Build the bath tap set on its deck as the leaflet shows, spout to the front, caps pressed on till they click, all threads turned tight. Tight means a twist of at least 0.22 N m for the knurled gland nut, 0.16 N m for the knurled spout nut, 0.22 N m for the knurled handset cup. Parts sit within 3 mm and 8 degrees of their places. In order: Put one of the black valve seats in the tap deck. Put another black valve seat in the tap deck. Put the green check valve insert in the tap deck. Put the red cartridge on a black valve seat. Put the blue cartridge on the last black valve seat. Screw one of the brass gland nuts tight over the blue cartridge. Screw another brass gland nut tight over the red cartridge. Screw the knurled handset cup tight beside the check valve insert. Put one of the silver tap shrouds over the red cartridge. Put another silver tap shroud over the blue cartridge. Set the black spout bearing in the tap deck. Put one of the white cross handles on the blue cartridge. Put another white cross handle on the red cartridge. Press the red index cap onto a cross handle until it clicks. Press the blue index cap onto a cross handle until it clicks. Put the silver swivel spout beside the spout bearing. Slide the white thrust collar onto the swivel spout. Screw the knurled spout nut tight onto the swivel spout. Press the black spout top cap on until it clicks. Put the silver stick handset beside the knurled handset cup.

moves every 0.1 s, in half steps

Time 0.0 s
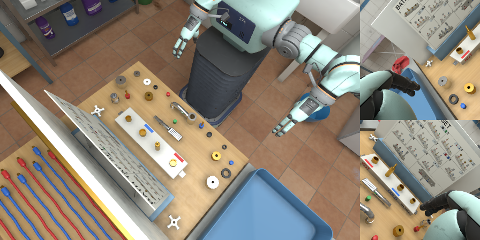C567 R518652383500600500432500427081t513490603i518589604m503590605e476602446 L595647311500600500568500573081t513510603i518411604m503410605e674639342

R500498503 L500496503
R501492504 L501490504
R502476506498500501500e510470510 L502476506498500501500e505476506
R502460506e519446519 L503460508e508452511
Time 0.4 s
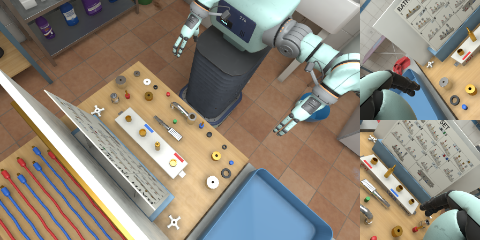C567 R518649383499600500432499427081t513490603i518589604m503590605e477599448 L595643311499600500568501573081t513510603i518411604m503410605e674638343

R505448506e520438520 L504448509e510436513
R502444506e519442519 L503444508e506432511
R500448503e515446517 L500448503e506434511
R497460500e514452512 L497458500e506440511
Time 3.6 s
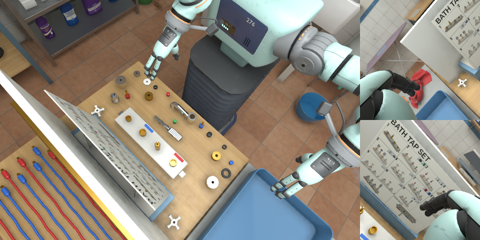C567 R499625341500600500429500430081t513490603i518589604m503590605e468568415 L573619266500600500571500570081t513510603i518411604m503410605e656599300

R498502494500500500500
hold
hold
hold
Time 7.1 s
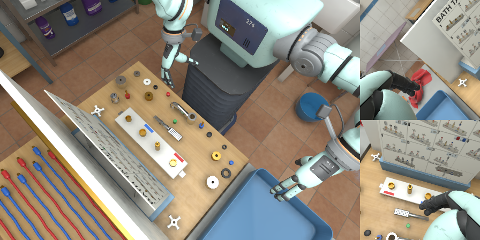C567 R516636343568573491431560460081t513490603i520589604m505590605e461577418 L573620265500600500571500570081t513510603i518411604m503410605e656599300

R554498503519568395500e470552513
R542482491526580388500e472552517
R521470479535590382500e473554521
R493464468545598375500e473560527
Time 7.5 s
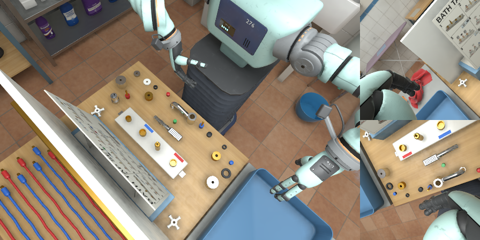C567 R524629338584508447494600507081t513490603i520589604m505590605e454588424 L573620265500600500571500570081t513510603i518411604m503410605e656599300

R457470458553602373500e476560530
R421484455560606371500
R392508461565608370500
R373538475567608370500
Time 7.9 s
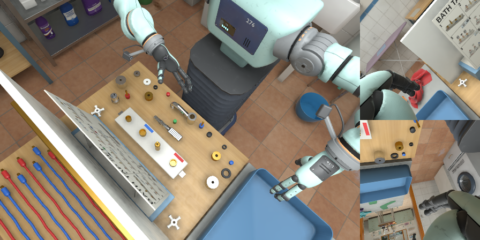C567 R503628327512495401587548508081t513490603i520589604m505590605e449602433 L573620265500600500571500570081t513510603i518411604m503410605e656599300

R361568495569606371500
R364594518566604377500
R374614542563602385500
R394622564559598395500e500538540
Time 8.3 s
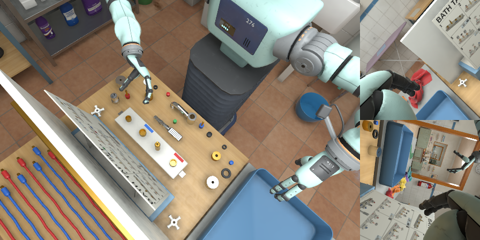C567 R473652332463558428576475440081t513490603i520589604m505590605e448611444 L573620265500600500571500570081t513510603i518411604m503410605e656599300

R417622581553594406500
R438616591552586419500
R459602592546578431500
R476586586539568443500e504520521
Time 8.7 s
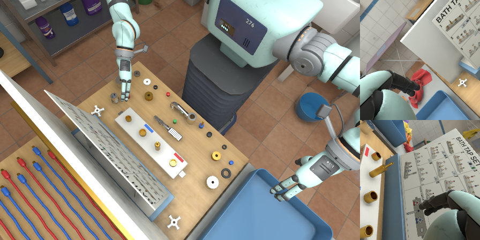C567 R462678353480595477508479403081t513490603i520589604m505590605e449617453 L573620265500600500571500570081t513510603i518411604m503410605e656599300

R488568578535556456500e503516520
R495550565528542466500e503510511
R497534548520530477500e501508504
R499518527511518489500
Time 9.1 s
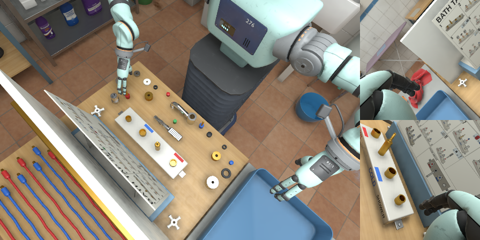C567 R461688366499600499476499403081t513490603i520589604m505590605e450619458 L573620265500600500571500570081t513510603i518411604m503410605e656599300

R500506511
hold
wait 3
R499498504
hold
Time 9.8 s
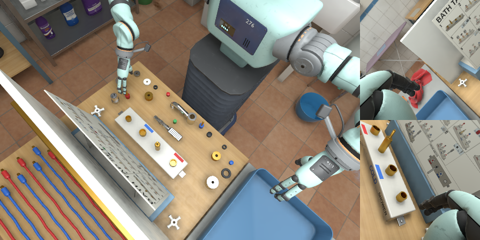C567 R461688366500600500475500403081t513490603i520589604m505590605e450619458 L573620265500600500571500570081t513510603i518411604m503410605e656600300

R499498504
hold
hold
hold
hold
Li501500500
Li502500500m501500500
Lm502500500
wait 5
L500500503
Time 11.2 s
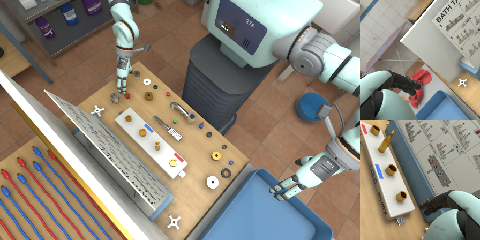C567 R461688367500600500475500403081t513490603i520589604m505590605e450619458 L573620265500600500571500570081t513510603i520411604m505411605e656600300

L497508500
L494520494500498500500
L490532490e500522492
L486544489500498500500e499530487
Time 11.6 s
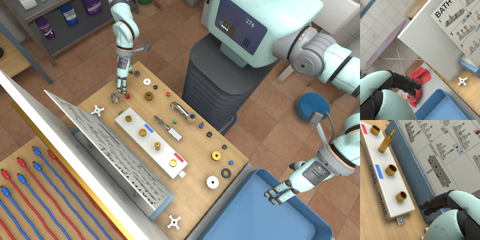C567 R461688367500600500475500403081t513490603i520589604m505590605e450619458 L571626263500600500570500571081t513510603i520411604m505411605e656601299

L480554489500498503500e496530487
L476566490500500503500e494534486
L470574493499504501500e491538483
L465578499499506501500e486538480
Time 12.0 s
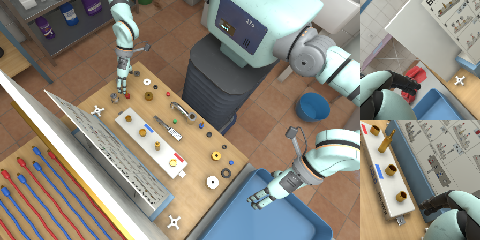C567 R461688367500600500475500403081t513490603i520589604m505590605e450619458 L566641260499600500571501570081t513510603i520411604m505411605e654606296

L459584510499510501500e483534480
L456588519500514500500e476530479
L453588527500516500500e476528479
L455584537499520501500e472520480
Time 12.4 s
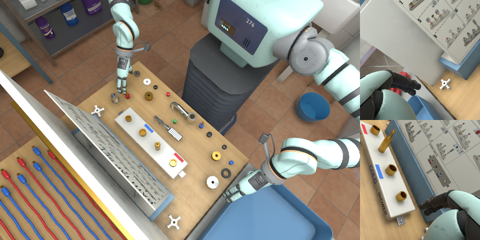C567 R461688367499600500475500403081t513490603i520589604m505590605e451619458 L556661264499600500579501562081t513510603i520411604m505411605e648613291

L458580545499524501500e472510483
L463574551500524500500e476506485
L469566554499524499500e470504485
L476558555499524499500e476502487
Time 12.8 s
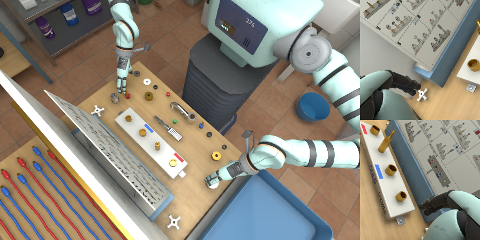C567 R461688367500600500475500403081t513490603i520589604m505590605e451619458 L548677275499600499589501546081t513510603i520411604m505411605e641615287

L483550554501522499500e477498489
L489540545501520499500e483498492
L493532538501518499500e486500494
R500498503 L496520530501512499500e490494496
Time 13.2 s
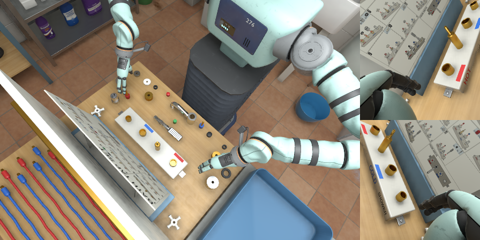C567 R461688366499600500475500403081t513490603i520589604m505590605e451619458 L546686284500600500595500533081t513510603i520411604m505411605e636616285

L499512521500508500500e496496499
Le500498500
hold
hold
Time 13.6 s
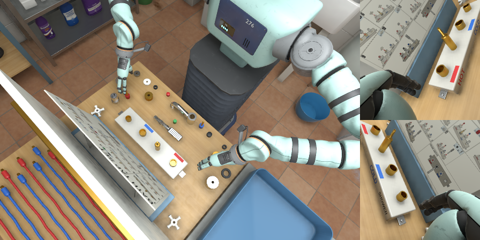C567 R461688367500600500475500403081t513490603i520589604m505590605e450619458 L546687285500600500595500530081t513510603i520411604m505411605e635615284

hold
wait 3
L500498506
hold
L500496506
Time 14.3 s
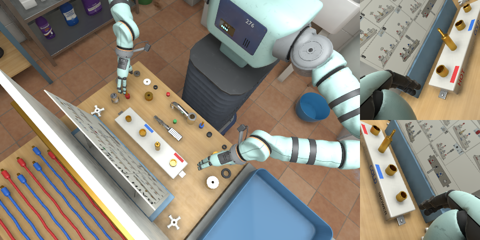C567 R461688367500600500475500403081t513490603i520589604m505590605e450619458 L546687286500600500595500530081t513510603i520411604m505411605e635615284

hold
hold
R511506508t500503501i500494501m500497500 L509506511t500497501i500506501m500503500
R526514517501496499500t500508501i500488501m500491500 L518516524500502500500t500492501i500512501m500509500
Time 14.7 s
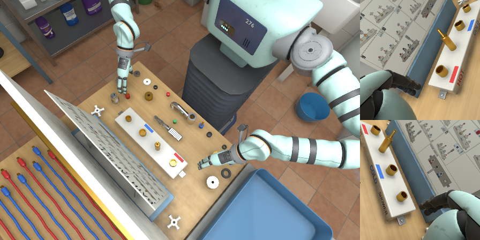C567 R462689367499600500475500403081t513490603i520588605m505589605e451620458 L546687286500600500595500530081t513510603i520412605m505411605e636615284

R540524525501486499500t500511501i500486501m500488500 L534528539500510500500t500489501i500514501m500512500
R551532531500476500500t500512500i500488500m500488500 L545538551500520500500t500488500i500512500m500512500
R551534531499470499500t500511500i500489500m500488500 L548544556499526499500t500489500i500511500m500512500
R545532528499468499500t500512500i500491500m500488500 L550548558500530497500t500488500i500510500m500512500
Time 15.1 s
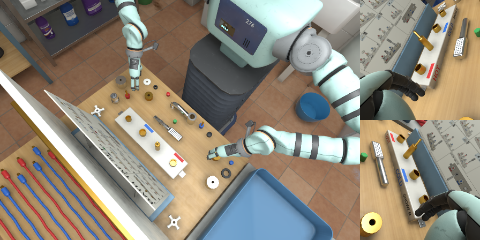C567 R472696373500600500491500400057t513503604i520571606m505575605e452623461 L556696296500600499598500518057t513497604i520429605m505425605e641617287

R541532527500466500500t500506500i500496500m500493500 L548550556501532499500t500494500i500504500m500507500
R540532525500466500500t500505500i500497500m500495500 L547552552500530500500t500495500i500503500m500505500
R541534524500468500500t500504500m500497500 L540550545500524500500t500496500m500503500
R541536524501470499500t501514499i500492499m500493499 L530546535501516499500t501486499i500508499m500507499
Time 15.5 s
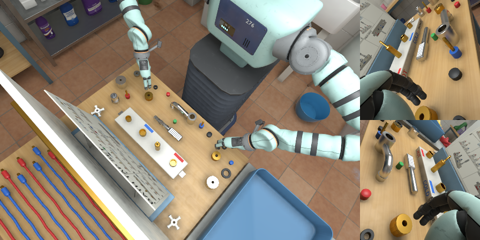C567 R482703378500600500516500401043t513511605i520566606m505567605e452626462 L566707307500600499600500496043t513489605i520434606m505433605e646621289

R538538524501472499500t500501500i500499500m500498500 L517536523501510499500t500499500i500501500m500502500
R530538521500478500500t500508499i500496499m500495499 L509522511t500490498i500505499m500505499
R520532514500486500500t499496500i500503500m500502500 L504510507t499504500i500497500m500498500
R511524508
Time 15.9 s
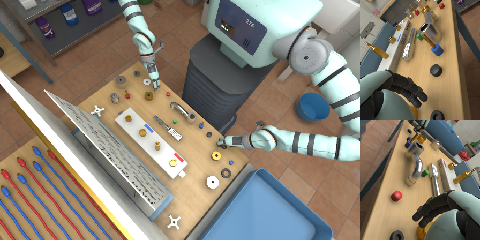C567 R489711382500600500532500405032t513518604i520562605m505562605e452630460 L568713310500600500600500491030t513481604i520438605m505438605e646625290

R506512506
hold
R499500504
hold
L497500503t500497500i500502500m500502500
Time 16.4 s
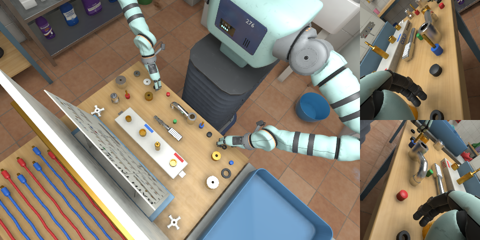C567 R489713382500600501533501406038t512514604i520565605m505565605e452631460 L568713310500600500600500491038t512486604i520435605m505435605e646625290

L497510503t500495500i500504500m500504500
L499520501i500504500
L499524501t500499500i501500500m500500501
L499522501t501486497i500506499m500506499
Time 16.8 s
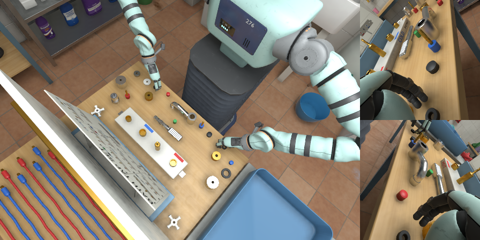C567 R489713382500600501533501405038t512514604i520565605m505565605e452631460 L568717310500600500600500491031t512482604i520439605m505438605e645628289

L499516501t500499500i500502500m500502500
L500508503t501489498i499506499m500506498
Lt500505501i500499501m500499501
L501504501t500506501i500498501
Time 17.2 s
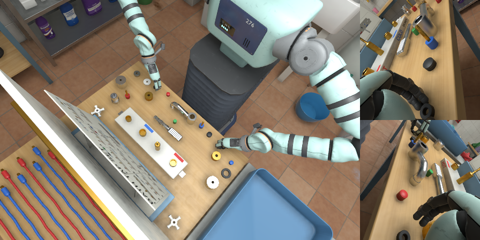C567 R489713382500600501533501405038t512514604i520565605m505565605e452631460 L568719309500600500600500491019t513474603i520442605m505443604e645630290

hold
Li500497501
Lt500500501i500501501m500502501
L501504501t500497500i500504500m500504500
L501502501m500505500
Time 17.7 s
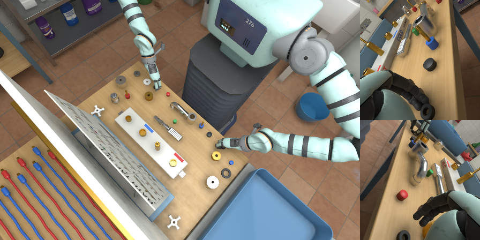C567 R489713382500600501533501405038t512514604i520565605m505565605e452631460 L568719309500600500600500491024t513479604i520443606m505443605e645630290

Lt500495500i500506500m500505500
Lm500505500
Lt500497500i500506500m500505500
Lt500501500i500508499m500500499
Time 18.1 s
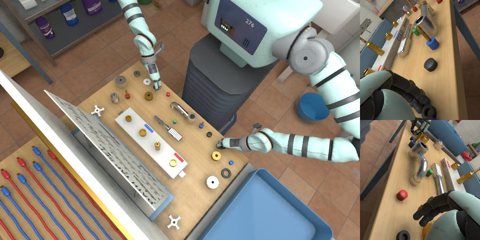C567 R489713382500600501533501405038t512514604i520565605m505565605e452631460 L567719309500600500600500491017t513476605i520445606m505448606e645630290

Li500508499m500499500
L503502503t500499499i500505499m500501499
L503486503t501491498i499504498m500505499
L496468501t501484496i498506498m500507498
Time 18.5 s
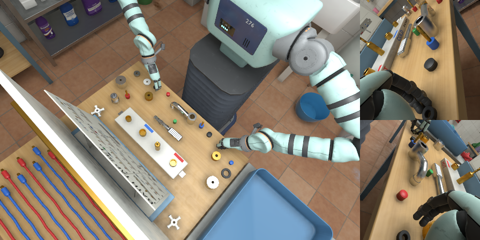C567 R489713382500600501533501405038t512514604i520565605m505565605e452631460 L568718309500600500600500491016t513477604i521449606m505449605e645629289

R499498501499498499500 L472448494500498500500t501486496i498505498
L446438483500494500500
R500500503500500500500 L425444476500490500500t501488497i499507498
L414458473500486500500e443498475
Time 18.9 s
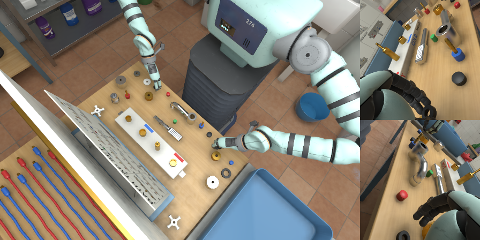C567 R489713382500600500533500406038t512514604i520565605m505565605e452631460 L557706305500600500600500496014t513475604i520448606m506449605e639624286

L409466472500484500500m499506497
L407470469497484500500t501487496
L407476469499484501500t501486496i498508498m499507497
L407482469499484501500t501485495i498508497m500507497
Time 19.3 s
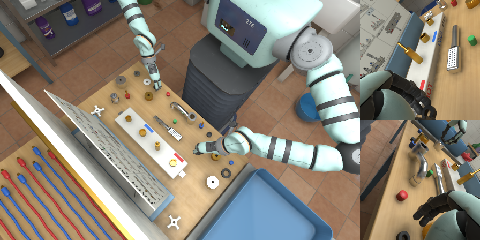C567 R489713382500600501533500406038t512514604i520565605m505565605e452631460 L537700298501600501600499508013t513475604i521448606m505449605e624627281

L405488468499484501500t502484495i498509497
L407494469499484501500
L416504473499488501500
L432512478499492501500t501484495
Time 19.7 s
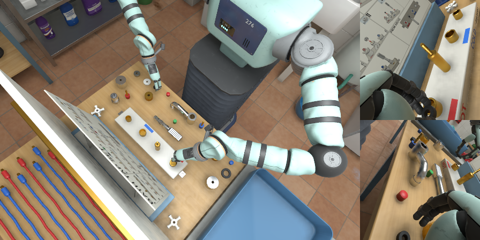C567 R489713382500600501533500406038t512514604i520565605m505565605e452631460 L517699291501600501598499518013t513475604i520449606m505450605e607631280

L459518487
L484522496499498501500
L497514500
hold
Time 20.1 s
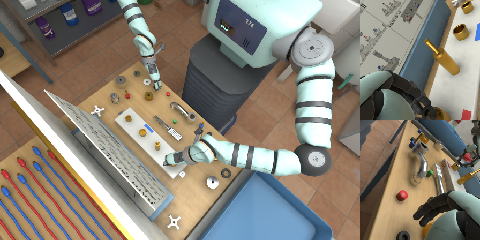C567 R489713382500600501533500406038t512514604i520565605m505565605e452631460 L511703289500600500598500521013t513475604i520449606m505450605e601635280

hold
L500498503
L500500503
L500506500
L500512500
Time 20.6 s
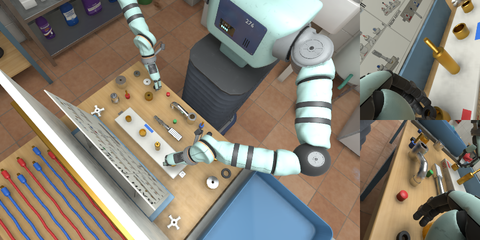C567 R489713382500600501533500406038t512514604i520565605m505565605e452631460 L511704289500600500598500521013t513475604i520449606m505450605e601635281

L500512500501500499500
L500510503
L500504503
hold
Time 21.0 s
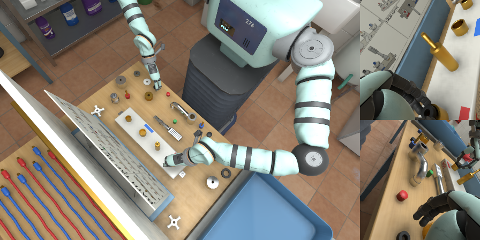C567 R489713382500600500533500406038t512514604i520565605m505565605e452631460 L511706288500600501598499521013t513475604i520449606m505450605e601636281

hold
R496512501t500505500i500496500m500496500
R494524500
R497526500i500496500m500496500
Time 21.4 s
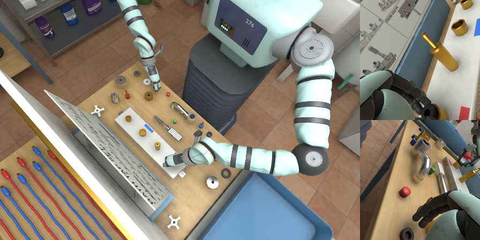C567 R489717382500600501533500406032t512518604i520562605m505562605e452633459 L511706288500600501598499521013t513475604i520449606m505450605e601636281

R499522501t501506499
R499516501t502522494i499490498m500490497
R500510503t500505500i500498500m500498500
R500506503t501516495i499490498m500491497
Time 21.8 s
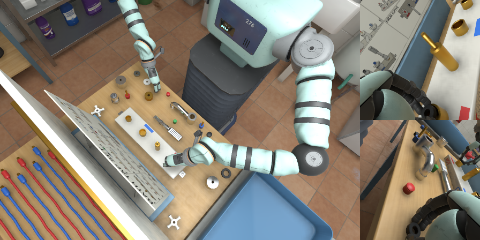C567 R489719382500600500533500406017t513528603i519558604m505557604e453636459 L511706288500600501598499521013t513475604i520449606m505450605e601636281

Rt499489503i501502501m500503502
Rt499488502i501503501m500504502
Rt499485502i501504501m500505502
Rt499486501m500505501
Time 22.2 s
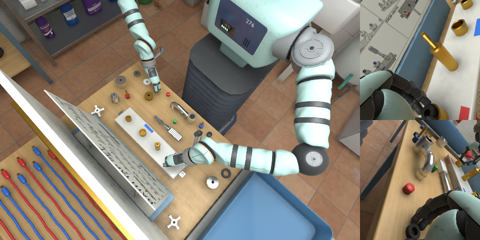C567 R489719382500600500533500406024t513522604i520558605m505558605e453636459 L511706288500600501598499521013t513475604i520449606m505450605e601636281

Rt499497501i500499501m500499501 Lt501487496i499506498m500506498
R499504504500498500500t500503501i500496501m500496501 L500502503499498499500t500496499i500502499m500502499
Ri500496500m500496500 Lt500501500i500499500m500499500
Rt500506500i500493500m500494500 Lt500501500m500498500
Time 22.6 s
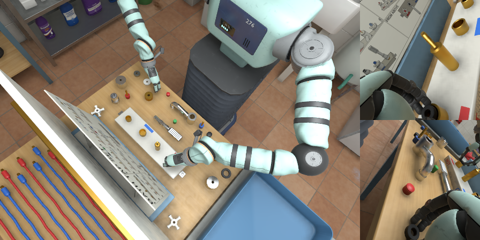C567 R489719382500600500534500406022t513521605i520556606m505555605e453635459 L511706288501600500598499521016t513477605i521448605m505449605e601636281

Rt500507499i500492499m500494499 L500500503t500501500i500498500m500497500
Rt500507500m500495500 Lt500502500i500497500m500497500
Ri500494500m500495500 L500498503t500505500i500492500m500493501
Rt500505499i500499500m500499500 L500484503t500511500i500485500m500486501
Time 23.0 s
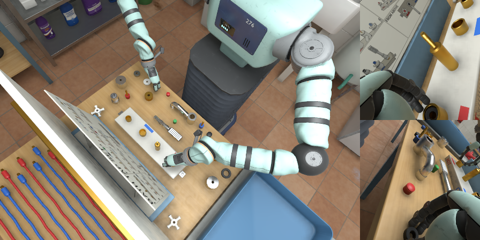C567 R489719382500600501534501406016t513522606i521550606m505550606e453635459 L511706289501600500598499521024t513480605i520443606m505444605e601636281

R499504501t501511497i499496499m500497498 L503466503t500512500i499486500m500481500e510472493
R499488501t501518494i498494497m500495497 L528452500t500508500m500489500
R497468494497502500500t502519494i498492497m500493497 L555446498i500497500m500496500
R496448470497506500500t501519494i498490496m500491496 L576450497
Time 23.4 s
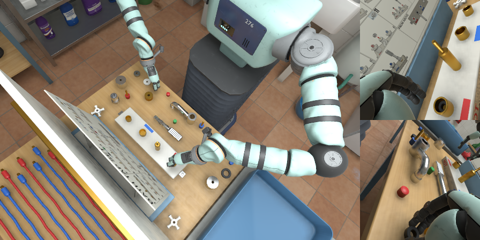C567 R488714380500600500533500405013t513525605i520550606m505551605e452633459 L519696288501600500598499522046t513489605i520431606m505431605e607629279

R491438443500510500500t501517494 L588458497
R487446422500514500500 L590466497500502500500m500501500
R483458410500518500500e488498421 L593472497
R483468407500520500500 L593472497
